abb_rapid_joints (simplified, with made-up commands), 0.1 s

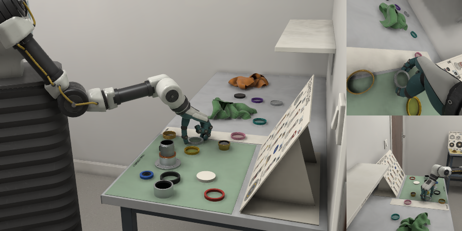R joints 25 -2 74 6 -62 -14, 581 -187 15, 0 0 -100, 97 22 0, 56, tips 15 11 125, 24 80 126, 6 84 125, -10 41 66, -21 39 59. Torso joints 404. Base. Camera 159 -1483 604, 24 91 -34, 96 -27 -3
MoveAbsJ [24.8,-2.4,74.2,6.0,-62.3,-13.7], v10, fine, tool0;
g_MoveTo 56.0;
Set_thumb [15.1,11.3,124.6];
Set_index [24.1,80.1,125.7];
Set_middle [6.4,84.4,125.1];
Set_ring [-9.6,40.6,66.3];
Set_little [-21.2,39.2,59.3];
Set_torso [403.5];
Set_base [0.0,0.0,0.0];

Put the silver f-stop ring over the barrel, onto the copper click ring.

MoveAbsJ [24.8,-2.4,74.0,6.0,-62.2,-13.8], v20, fine, tool0;
g_MoveTo 38.5;
Set_thumb [15.1,21.4,123.6];
Set_index [23.1,76.1,124.7];
Set_middle [6.4,78.5,124.1];
Set_ring [-9.6,40.6,63.3];
Set_little [-21.2,39.2,56.3];
Set_base [0.0,-0.1,0.0];
